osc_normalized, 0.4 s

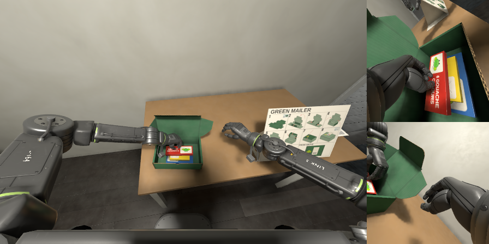R 486 -208 175, 47 40 -78, 61 50 62, 9, tips 13 28 105, 17 50 106, 3 50 106, -10 51 102, -23 52 92. L 468 37 63, 4 -7 -100, -49 87 -8, 8, tips 13 -29 104, 18 -50 106, 3 -50 105, -11 -50 102, -23 -52 92. Base. Head 0 49. Camera 128 -1 663, 66 0 -75, 0 -100 0

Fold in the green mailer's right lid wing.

[0.318, 0.065, -0.177, 0.000, 0.000, 0.000, 0.77, 0.000, 0.000, 0.000, 0.000, 0.000, 0.000, 0.000, 0.000, 0.000, 0.000, 0.000, 0.000, 0.000, 0.000, 0.000, -0.001, 0.001, -0.012, 0.000, 0.000, 0.000, 0.67, 0.001, 0.007, 0.005, 0.000, 0.000, 0.000, 0.000, 0.000, 0.000, 0.000, 0.000, 0.000, 0.000, 0.000, 0.000, 0.000, 0.000, 0.000, 0.000, 0.000]
